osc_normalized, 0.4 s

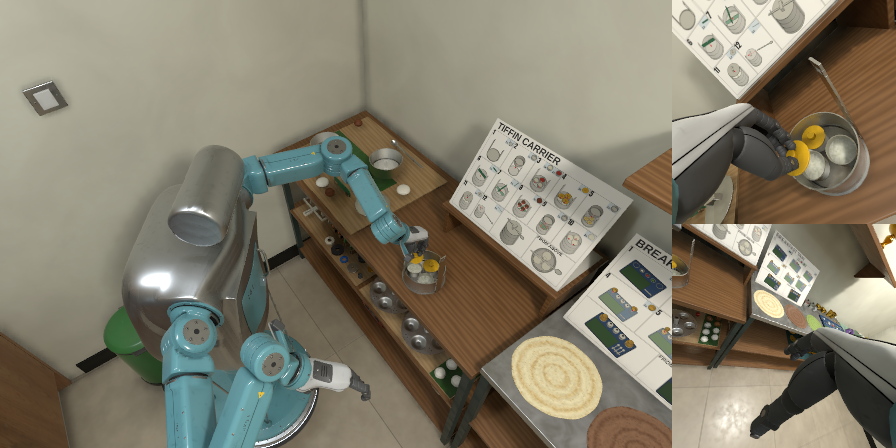R 401 -313 1051, 0 0 -100, 100 0 0, 96, tips 15 -12 123, 21 106 124, 4 106 125. L 604 181 857, -1 0 -100, -75 -67 0, 8, tips 15 -35 124, 24 -58 125, 7 -57 125. Base. Camera 496 -633 1947, -10 65 -75, 99 5 -9

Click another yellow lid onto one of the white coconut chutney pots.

[0.000, 0.000, 0.000, 0.000, 0.000, 0.000, -1.00, 0.000, 0.000, 0.000, 0.000, 0.000, 0.000, 0.000, 0.000, 0.000, 0.001, 0.000, -0.277, 0.000, 0.000, 0.000, 1.00, 0.000, 0.000, 0.000, 0.000, 0.000, 0.000, 0.000, 0.000, 0.000, 0.000, 0.000, 0.000]
